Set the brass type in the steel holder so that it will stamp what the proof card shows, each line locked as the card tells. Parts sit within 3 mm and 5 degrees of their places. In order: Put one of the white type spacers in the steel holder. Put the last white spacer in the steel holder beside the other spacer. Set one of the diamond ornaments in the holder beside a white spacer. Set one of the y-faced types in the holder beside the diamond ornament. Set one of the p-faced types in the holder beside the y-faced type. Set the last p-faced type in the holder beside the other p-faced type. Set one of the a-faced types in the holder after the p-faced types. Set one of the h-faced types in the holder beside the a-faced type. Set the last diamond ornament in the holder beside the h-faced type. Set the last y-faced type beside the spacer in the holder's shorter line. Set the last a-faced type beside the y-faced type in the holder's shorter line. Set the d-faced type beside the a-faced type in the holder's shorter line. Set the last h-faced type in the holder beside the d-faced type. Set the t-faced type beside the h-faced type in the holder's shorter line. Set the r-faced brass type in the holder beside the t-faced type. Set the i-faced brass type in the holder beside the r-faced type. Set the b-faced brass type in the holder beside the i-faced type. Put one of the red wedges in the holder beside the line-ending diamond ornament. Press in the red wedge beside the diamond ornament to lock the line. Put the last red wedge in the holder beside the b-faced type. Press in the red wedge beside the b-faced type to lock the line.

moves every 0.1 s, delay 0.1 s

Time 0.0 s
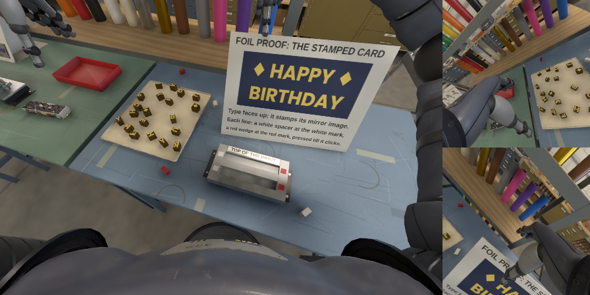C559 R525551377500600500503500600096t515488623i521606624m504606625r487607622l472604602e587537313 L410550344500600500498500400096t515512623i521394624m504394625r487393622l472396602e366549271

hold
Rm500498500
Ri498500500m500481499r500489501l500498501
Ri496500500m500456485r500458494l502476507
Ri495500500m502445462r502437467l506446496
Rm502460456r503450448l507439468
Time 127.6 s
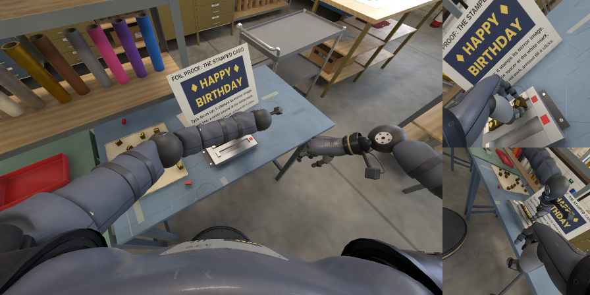C559 R577639320495600501407495537021t515522625i515572626m507543574r490540566l479539559e633580242 L520656369497600504549505413010t515471624i516436625m506455563r490457555l478458551e462597307

L500501500
hold
hold
hold
L500501500500499500500
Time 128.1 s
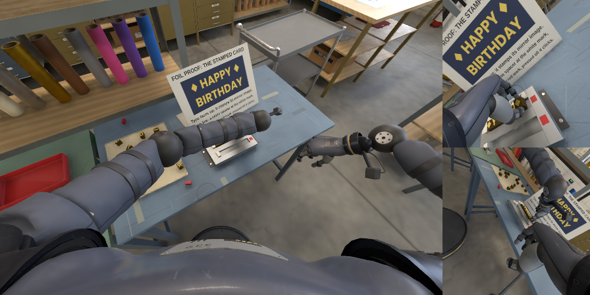C559 R577639320495600501407495537021t515522625i515572626m507543574r490540566l479539559e633580242 L520656369497600504549505413010t515471624i516436625m506455563r490457555l478458551e462597308

L500503499e502497501
L499504498e500496503
L497503498e497497503
L497504499e498500501
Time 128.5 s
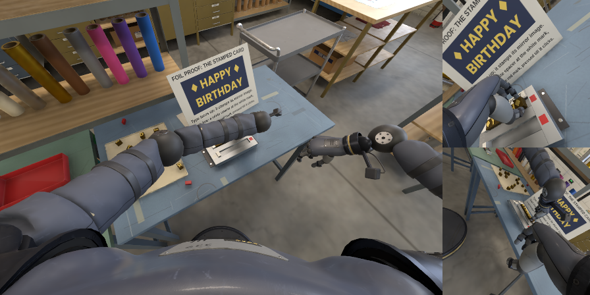C559 R577639320495600501407495537021t515522625i515572626m507543574r490540566l479539559e633580242 L519658369497600504550505413010t515471624i516436625m506455563r490457555l478458551e462596308

L497505499e499501500
L498504498500499500500
L498501498
L499501499
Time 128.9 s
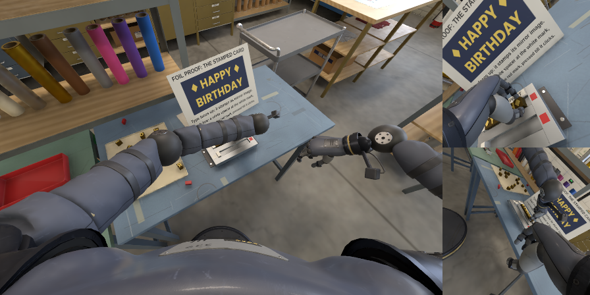C559 R577639320495600501407495537021t515522625i515572626m507543574r490540566l479539559e633580242 L518660368497600504550505414010t515470624i516436625m506455563r490457555l478458551e461596308

L499502499
hold
hold
Lt501491498i501509498
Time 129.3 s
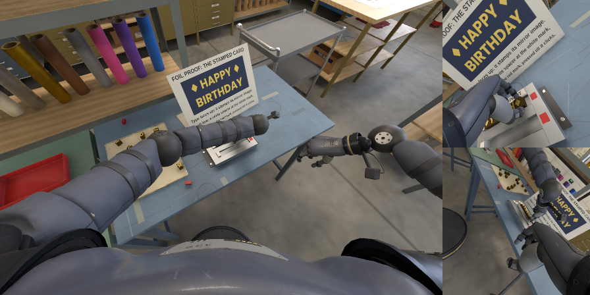C559 R577639320495600501407495537021t515522625i515572626m507543574r490540566l479539559e633580242 L518660368497600504550505414010t516470624i516436625m506455563r490457555l478458551e461597308

Lt499500500i500501500
Lt500502500i500499500
Lt500503500i500498500
L499501500t500504500i500497500
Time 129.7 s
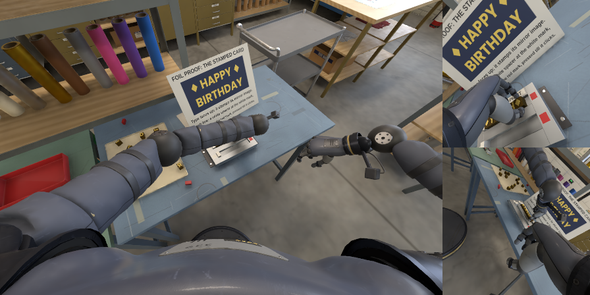C559 R577639320495600501407495537021t515522625i515572626m507543574r490540566l479539559e633580242 L518660368497600504550505414013t516472624i516433626m506455563r490457555l478458551e461597308

L500501500t500507500i500495499m500501503r500501502l500501501
Lt499507500m500501506r500504504l501503503
Lt499508501i499497500m500502507r500501505l500501504
Lm500500506r500501503l501501503
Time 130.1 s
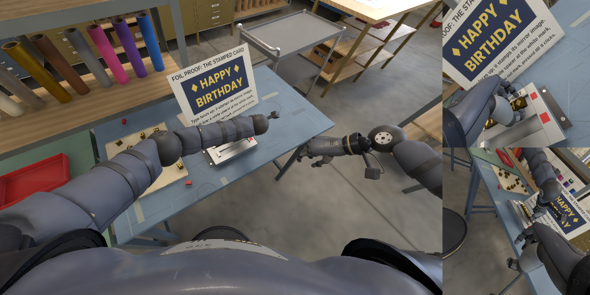C559 R577639320495600501407495537021t515522625i515572626m507543574r490540566l479539559e633580242 L518660368497600504550505414019t515476624i516429625m506456569r490459559l478460553e461597308

Lt499506501m500500505r500500506l501500505
L500495500m500500502
L500485500m500500502r500500504l500500504
L499476500t500499500r500500502e492486511
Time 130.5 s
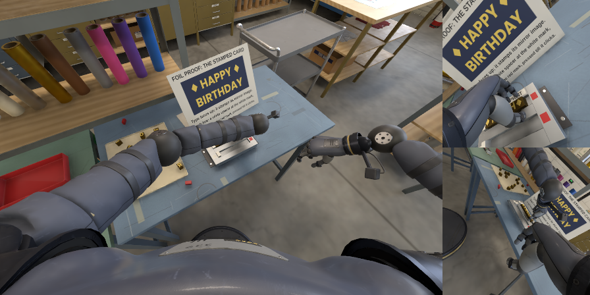C559 R577639320495600501407495537021t515522625i515572626m507543574r490540566l479539559e633580242 L518657368497600504550505414025t515482625i515428626m506457573r490459565l479461559e460596309

L497475499t500497500e490483513
L489480495500498500500e484490509
L476488488500495500500t500498500m500500501
L461494481500493500500
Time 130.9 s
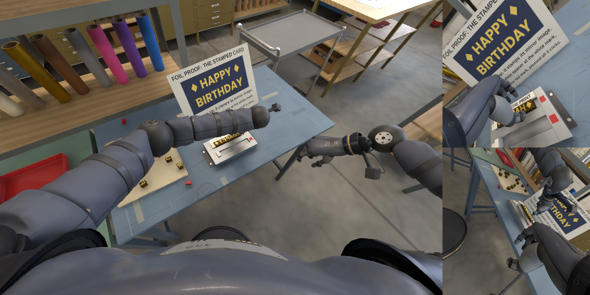C559 R577639320495600501407495537021t515522625i515572626m507543574r490540566l479539559e633580242 L513649366497600505553505416022t515479625i515428626m506457574r490460566l478461560e453592313

L448499475500491500500
L441500472499489500500e447510493
L440501471499488500500e447507490
L440501470499488501500e448506486
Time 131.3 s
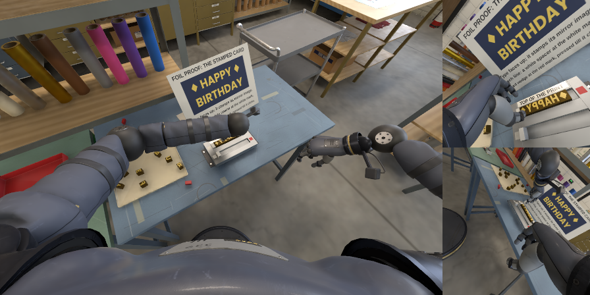C559 R577639320495600501407495537021t515522625i515572626m507543574r490540566l479539559e634580242 L490648354497600504565505425021t515479625i515428626m506457574r490460566l478461560e431596310

L440501470499488501500e449506482
L440500470500488500500e449503479
L439500470500488500500e450500476
L439501470499488501500e451498473
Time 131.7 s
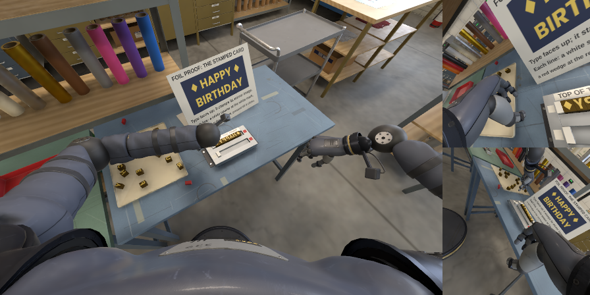C559 R577639320495600501407495537021t515522625i515572626m507543574r490540566l479539559e633580242 L464648341497600504577505437021t515479625i515428626m506457574r490460566l478461560e408597301

L439501470499488501500e452495470
L440501471499488500500e452491467
L440501471500488500500e454486464
L440500470500488500500e456481462
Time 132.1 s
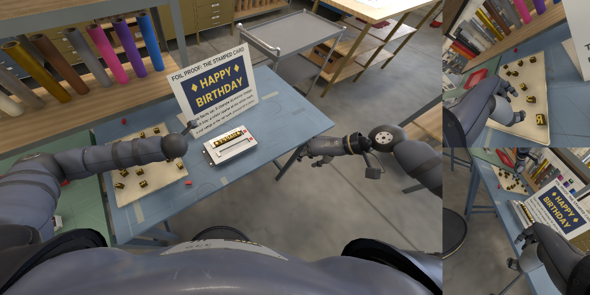C559 R577639320495600501407495537021t515522625i515572626m507543574r490540566l479539559e633580242 L438648328496600503587505452021t515479625i515428626m506457574r490460566l478461560e388593286

L440500470499488500500e458476460
L440500470499489501500e462472459
L440500471500489501500e465466459
L444503472500489500500
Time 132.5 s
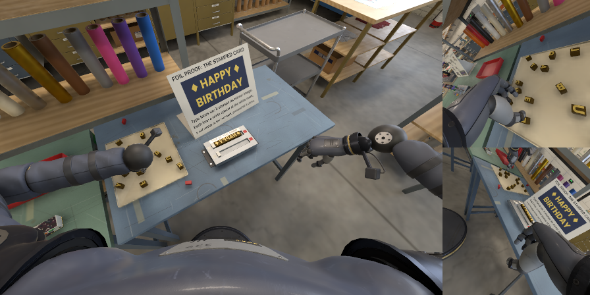C559 R577639320495600501407495537021t515522625i515572626m507543574r490540566l479539559e634580242 L412649315495600502594505467021t515479625i515428626m506457574r490460566l478461560e371581269

L449508475500490500500
L461512481500492500500
L477516489
L490516496500498500500
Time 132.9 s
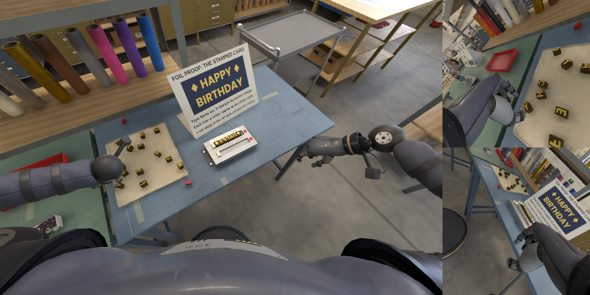C559 R577639320495600501407495537021t515522625i515572626m507543574r490540566l479539559e634580242 L396653307495600502597505478021t515479625i515428626m506457574r490460566l478461560e365572258

L497514499
L501509500
hold
hold
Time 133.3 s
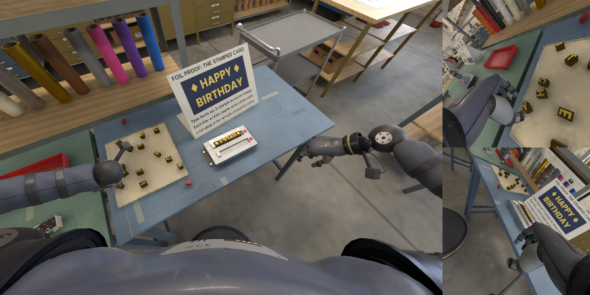C559 R577639320495600501407495537021t515522625i515572626m507543574r490540566l479539559e633580242 L395657306495600502598505479021t515479625i515428626m506457574r490460566l478461560e365574258

hold
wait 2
L502507500499498501500
L504515501499496501500
L503519501
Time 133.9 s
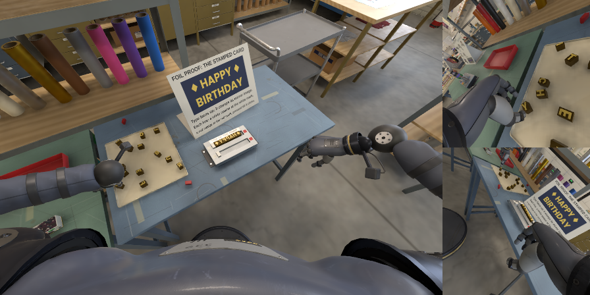C559 R577639320495600501407495537021t515522625i515572626m507543574r490540566l479539559e633580242 L395659307495600501598506481021t515479625i515428626m506457574r490460566l478461560e367577260

L501517501
L500510500
hold
hold
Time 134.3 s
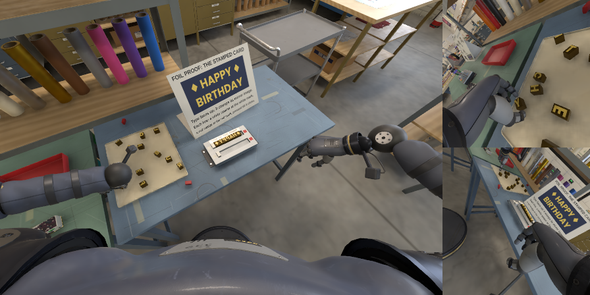C559 R577639320495600501407495537021t515522625i515572626m507543574r490540566l479539559e634580242 L396665307494600501598506482021t515479625i515428626m506457574r490460566l478461560e368579260

hold
Lt500495500i500505500
Lt500494500i500506500
Lt500494500i500506500
Lt500494500i500506500
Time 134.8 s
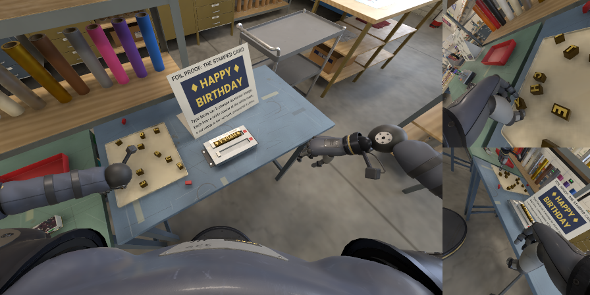C559 R577639320495600501407495537021t515522625i515572626m507543574r490540566l479539559e633580242 L396665307494600501598506482014t515474625i515432626m506457574r490460566l478461560e368579260

Lt500495500i500506500
Lt500499499i500502499
Lt500492497i501508497m500500499r500500499l501500499
Lt501485495i502515495m500500497r500500497l501500497
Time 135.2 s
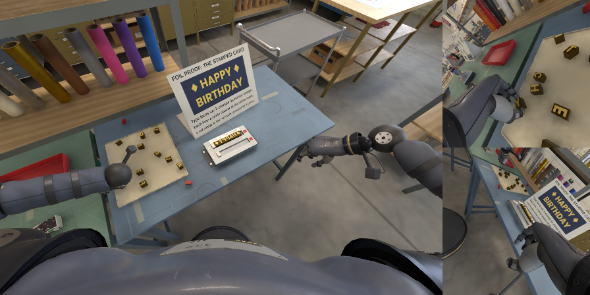C559 R577639320495600501407495537021t515522625i515572626m507543574r490540566l479539559e633580242 L396665307494600501598506482012t515472625i515435626m506457574r490460566l478461560e368579260

L500497500t502480494i503518494
L500484500m500500497r500500497l501500497
L501470500m500500497r500500497l500500498
L502465500m500500497l500500498
